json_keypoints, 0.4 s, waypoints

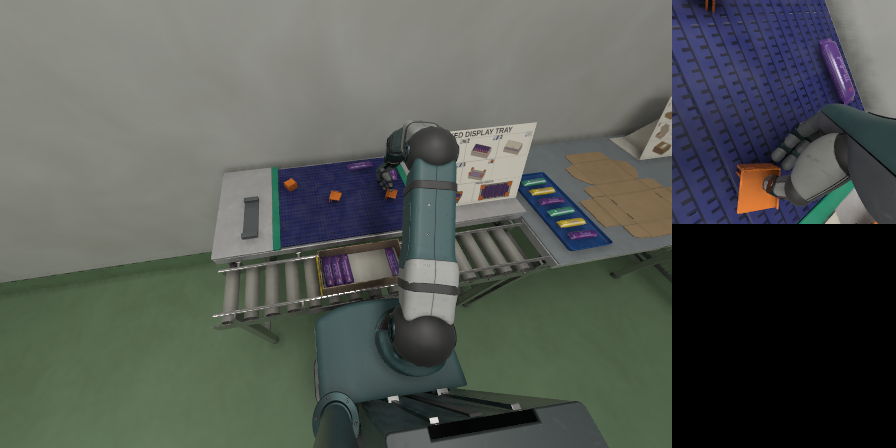R 653 -140 893, -37 -31 -88, 82 34 -46, 18, tips 15 30 124, 22 63 125, 4 63 125. Base. Head -7 56. Camera 11 164 1610, 56 -7 -83, -12 -99 0
{"arm": {"points": [696.7, -102.3, 997.9, 637.1, -146.0, 901.4, 668.3, -133.1, 883.9], "thumb": [15.0, 29.8, 124.2], "index": [21.6, 62.5, 124.9], "middle": [4.3, 63.0, 125.0]}, "base": [0.0, 0.0, 0.000], "head": [-0.121, 0.976]}

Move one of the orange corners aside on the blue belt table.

{"arm": {"points": [696.7, -102.8, 1014.3, 637.3, -146.5, 917.8, 668.2, -133.6, 900.3], "thumb": [15.1, 30.2, 124.2], "index": [21.6, 62.6, 124.8], "middle": [4.3, 63.2, 125.0]}}
